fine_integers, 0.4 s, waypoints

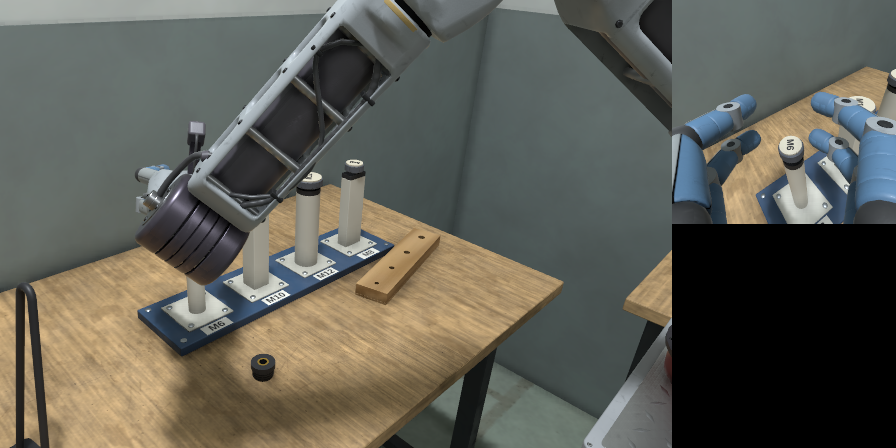R 914 331 975, 84 -50 -23, -53 -84 -12, 46, tips 18 -31 147, 18 31 147, -18 31 146, -18 -31 146. Base. Camera 318 695 1261, 60 -67 -44, -72 -69 6
91407,33117,97548,21639,-7377,17625,4591,1813,-3080,14651,1842,3111,14654,-1842,3095,14615,-1842,-3055,14644,0,0,0

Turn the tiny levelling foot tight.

91442,33320,98216,24276,-10844,14518,3025,1813,-2189,14651,1842,2351,14654,-1842,2063,14616,-1842,-2295,14645,1,0,0
